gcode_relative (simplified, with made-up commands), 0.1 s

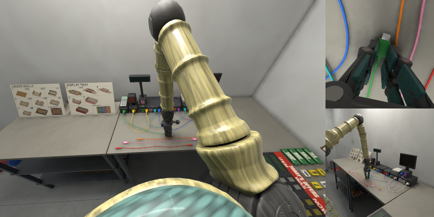R 571 -318 23, -3 -4 -100, -79 62 0, 17. Base. Head -27 42. Camera 125 -39 762, 66 -34 -67, -46 -89 0

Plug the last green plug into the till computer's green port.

G91 G1 X0.7 Y0.6 Z8.6 A0.0 B0.1 C0.5 S0.2
